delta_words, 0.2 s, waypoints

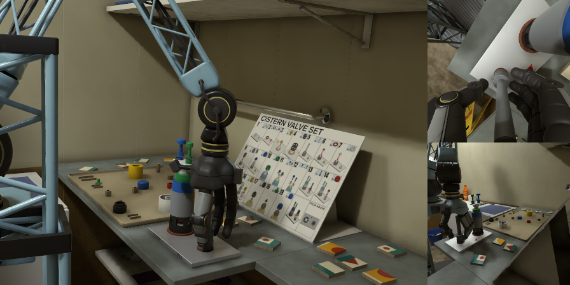R 15 388 954, 0 100 0, 37 0 93, 44, tips 0 -34 176, 30 33 178, 0 33 178, -30 32 178. Base. Camera 447, 1 19 98, 100 -6 0

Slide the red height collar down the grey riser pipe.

R up 22 open 1t500499500i500500500m500500500r500500500 B500500500
